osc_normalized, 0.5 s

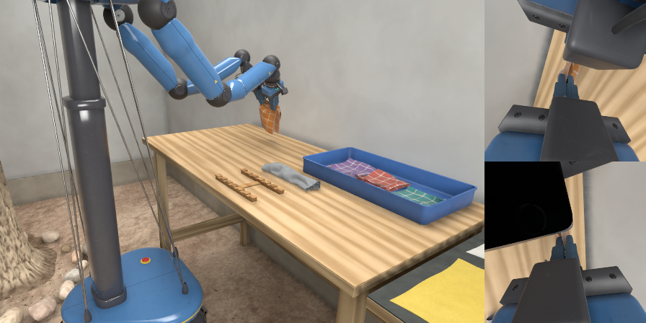R 694 -21 186, 36 30 -88, 91 8 40, 6. L 678 51 203, 44 -15 -88, -89 -17 -42, 3. Base. Camera -332 -1317 478, 52 79 -32, 84 -55 1

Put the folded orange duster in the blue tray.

[0.182, -0.080, 0.022, -0.056, 0.003, -0.204, 0.87, 0.252, -0.079, 0.026, 0.036, 0.016, -0.189, 1.00, 0.000, 0.000, 0.000]
